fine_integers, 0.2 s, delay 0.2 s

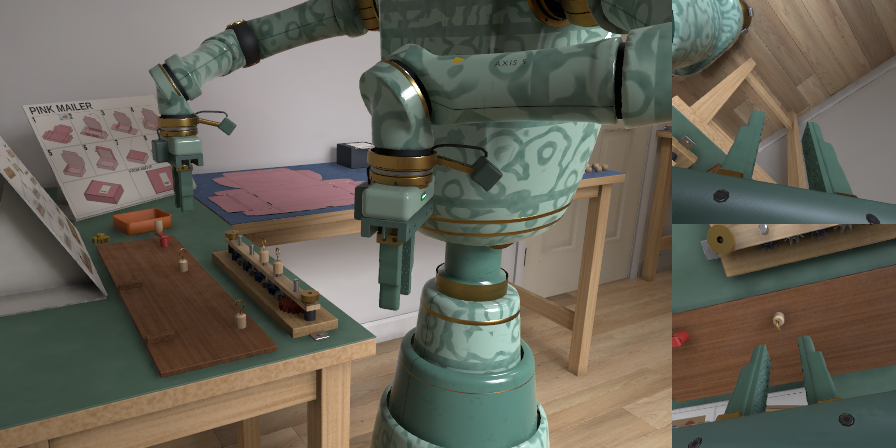R 439 -266 137, -1 0 -100, -2 100 0, 26. L 349 279 153, 0 -1 -100, 76 65 0, 35. Base. Camera 694 790 403, -45 -85 -28, -88 47 1
43933,-26571,13748,362,-31336,2,2623,34910,27860,15342,13046,28495,-106,3485,0,0,0

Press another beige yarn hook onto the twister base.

44853,-27648,8147,2564,-31326,11,2623,34913,27872,15333,13047,28497,-108,3485,1,-1,0
